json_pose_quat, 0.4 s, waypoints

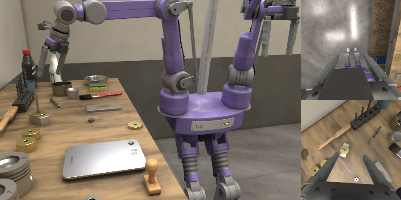R 69 -736 193, -19 -35 -92, -76 64 -8, 80. L 414 -8 286, 0 0 -100, 0 -100 0, 80. Camera 1101 -592 383, -93 23 -30, 24 97 0
{"right": {"position": [0.069, -0.736, 0.193], "rotation": [0.163, 0.406, -0.891, 0.121], "gripper": 0.080}, "left": {"position": [0.414, -0.008, 0.286], "rotation": [0.000, 1.000, 0.000, 0.000], "gripper": 0.080}}

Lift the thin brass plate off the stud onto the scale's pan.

{"right": {"position": [0.098, -0.789, 0.167], "rotation": [0.220, 0.496, -0.829, 0.133]}}
